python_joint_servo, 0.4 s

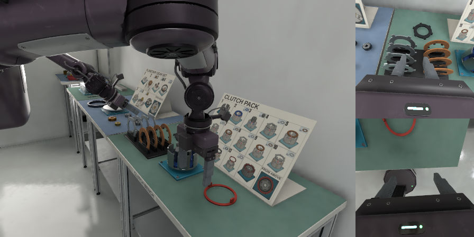R joints 104 50 -116 102 -74 6 -41, 475 -252 163, 0 0 -100, 4 -100 0, 88. L joints 95 77 -124 123 -15 -41 107, 533 289 171, 77 0 -64, 0 -100 0, 39. Torso joints 862. Base. Camera 141 -664 495, 52 78 -33, 84 -54 3
right.servo_j([1.820, 0.872, -2.022, 1.788, -1.283, 0.097, -0.717])
right.gripper.move(0.088)
left.servo_j([1.659, 1.348, -2.170, 2.141, -0.257, -0.717, 1.865])
left.gripper.move(0.039)
torso.move(0.862)
base.move(0.000, 0.000, 0.000)

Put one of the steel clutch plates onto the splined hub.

right.servo_j([1.822, 0.875, -2.022, 1.795, -1.284, 0.095, -0.714])
left.servo_j([1.632, 1.389, -2.185, 2.179, -0.198, -0.735, 1.806])
